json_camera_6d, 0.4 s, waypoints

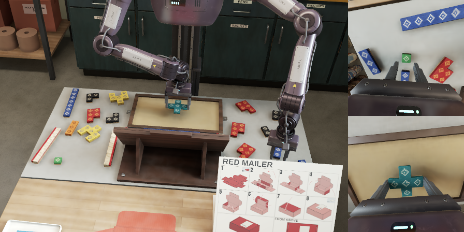R 17 -47 1837, -3 76 65, -100 -7 4, 89. L 422 168 1610, -3 76 65, -95 -22 21, 41. Base. Camera 1204, 2 -76 -65
{"right": {"position": [0.017, -0.047, 1.837], "rotation": [-0.079, 0.643, -0.762, -0.996, -0.074, 0.041], "gripper": 0.089}, "left": {"position": [0.422, 0.168, 1.610], "rotation": [-0.303, 0.615, -0.728, -0.953, -0.218, 0.212], "gripper": 0.041}, "base": [0.000, 0.000, 0.000]}

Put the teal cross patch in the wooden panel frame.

{"right": {"position": [0.017, -0.042, 1.841], "rotation": [-0.078, 0.643, -0.762, -0.997, -0.070, 0.043], "gripper": 0.084}, "left": {"position": [0.422, 0.168, 1.610], "rotation": [-0.303, 0.616, -0.728, -0.953, -0.218, 0.212], "gripper": 0.041}, "base": [0.000, 0.000, 0.000]}
